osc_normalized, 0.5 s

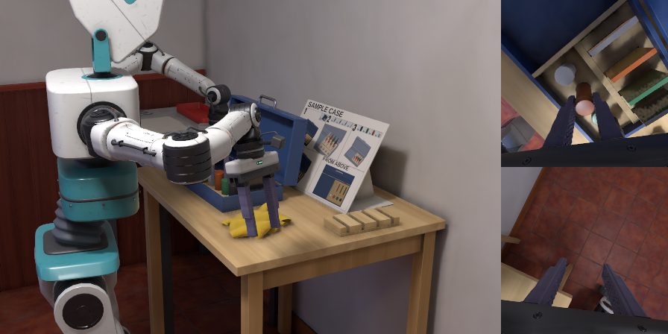R 383 -345 148, 11 -22 -97, -89 -45 0, 64. L 437 253 76, -1 -5 -100, 95 -31 0, 30. Base. Camera -71 -1671 744, 29 91 -31, 95 -30 0

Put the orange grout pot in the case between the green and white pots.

[0.000, 0.000, 0.000, 0.000, 0.000, 0.000, 0.01, 0.011, 0.038, -0.049, -0.173, 0.058, -0.003, 1.00, 0.000, 0.000, 0.000]
